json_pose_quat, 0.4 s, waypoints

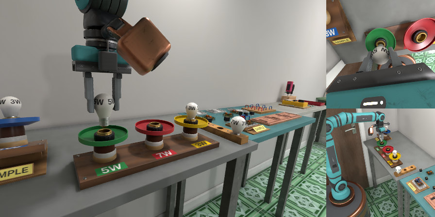R 602 170 900, 0 0 -100, 10 -100 0, 44. Camera 226 237 978, 84 -50 -21, -50 -87 5
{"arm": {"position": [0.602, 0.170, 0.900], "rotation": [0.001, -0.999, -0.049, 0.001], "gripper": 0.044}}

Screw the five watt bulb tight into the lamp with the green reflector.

{"arm": {"position": [0.602, 0.168, 0.884], "rotation": [-0.004, -0.999, -0.053, 0.001], "gripper": 0.039}}
